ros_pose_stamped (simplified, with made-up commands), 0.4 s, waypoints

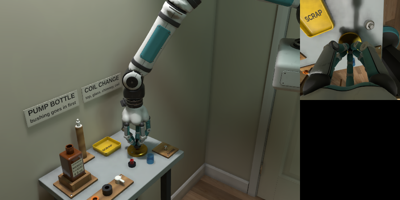R 604 223 53, 0 0 -100, -100 -3 0, 17, tips 0 -17 147, 15 -5 147, 9 13 147, -10 14 146, -16 -5 147. Camera 169 1004 641, 39 -82 -43, -91 -42 -3
pose: {position: {x: 0.6044, y: 0.2231, z: 0.0532}, orientation: {x: -0.718, y: 0.696, z: 0.001, w: 0.001}}
gripper: {position: 0.0172}
thumb: {thumb_x: 0.0000, thumb_y: -0.0165, thumb_z: 0.1466}
index: {index_x: 0.0155, index_y: -0.0051, index_z: 0.1467}
middle: {middle_x: 0.0092, middle_y: 0.0128, middle_z: 0.1469}
ring: {ring_x: -0.0102, ring_y: 0.0143, ring_z: 0.1464}
little: {little_x: -0.0161, little_y: -0.0052, little_z: 0.1466}

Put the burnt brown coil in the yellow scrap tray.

pose: {position: {x: 0.6046, y: 0.2228, z: 0.0534}, orientation: {x: -0.718, y: 0.696, z: 0.001, w: 0.001}}
gripper: {position: 0.0000}
thumb: {thumb_x: 0.0000, thumb_y: -0.0084, thumb_z: 0.1467}
index: {index_x: 0.0067, index_y: -0.0020, index_z: 0.1471}
middle: {middle_x: 0.0065, middle_y: 0.0096, middle_z: 0.1465}
ring: {ring_x: -0.0057, ring_y: 0.0080, ring_z: 0.1467}
little: {little_x: -0.0084, little_y: -0.0022, little_z: 0.1469}
